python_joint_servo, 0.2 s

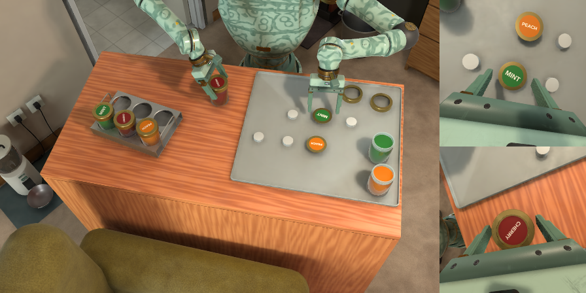R joints 139 36 -129 111 -67 50 -42, 495 -99 83, 7 42 -90, 99 -15 1, 93. L joints 81 61 -64 125 99 -111 -81, 511 274 48, 41 3 -91, 7 -100 0, 83. Torso joints 237. Base. Camera 1493 249 1297, -51 -20 -84, -23 97 -9
right.servo_j([2.418, 0.627, -2.257, 1.935, -1.175, 0.879, -0.740])
right.gripper.move(0.093)
left.servo_j([1.413, 1.064, -1.119, 2.186, 1.728, -1.933, -1.413])
left.gripper.move(0.083)
torso.move(0.237)
base.move(0.000, 0.000, 0.000)

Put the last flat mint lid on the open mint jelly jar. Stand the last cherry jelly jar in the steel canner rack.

right.servo_j([2.415, 0.626, -2.257, 1.932, -1.175, 0.880, -0.743])
left.servo_j([1.367, 1.060, -1.123, 2.174, 1.664, -1.892, -1.439])
